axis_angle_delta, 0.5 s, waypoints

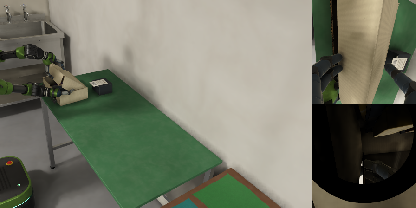R 596 -148 99, 99 5 -11, -5 100 0, 0, tips 0 -7 145, 12 7 146, -12 6 146. L 551 -25 186, 40 2 -92, 92 6 40, 81, tips 0 49 145, 12 -49 147, -12 -49 147. Base. Camera -20 -1814 1071, 54 66 -52, 80 -59 9

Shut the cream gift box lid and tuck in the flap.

right position: -0.1 -0.1 -0.2; rotation: -0.19 -0.98 -0.07 1.2; thumb: 0.0 2.6 -1.6; index: 0.0 -1.9 -1.0; middle: 0.0 -2.1 -1.1
left position: 0.9 0.1 -0.6; rotation: 0.04 1.00 -0.02 0.9; gripper: 7.9; thumb: 0.0 0.0 0.0; index: 0.0 0.2 0.0; middle: 0.0 0.3 0.0
base: 0.0 0.0 0.0
